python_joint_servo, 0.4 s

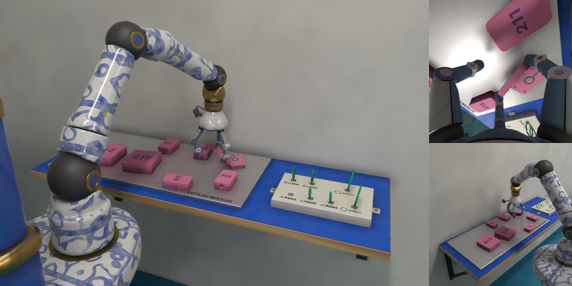R joints 1 34 -20 90 13 60 33, 543 -129 44, -2 1 -100, 53 -85 -2, 83, tips 0 -41 145, 49 25 146, -48 24 147. Torso joints 424. Base. Camera -530 -577 584, 85 35 -40, 38 -92 0
arm.servo_j([0.015, 0.592, -0.354, 1.564, 0.233, 1.047, 0.581])
arm.gripper.move(0.083)
arm.move_thumb(0.000, -0.041, 0.145)
arm.move_index(0.049, 0.025, 0.146)
arm.move_middle(-0.048, 0.024, 0.147)
torso.move(0.424)
base.move(0.000, 0.000, 0.000)

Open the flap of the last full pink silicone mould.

arm.servo_j([0.199, 0.784, -0.262, 1.305, 0.374, 1.379, 0.472])
arm.gripper.move(0.068)
arm.move_thumb(0.000, -0.040, 0.146)
arm.move_index(0.043, 0.025, 0.146)
arm.move_middle(-0.042, 0.024, 0.147)
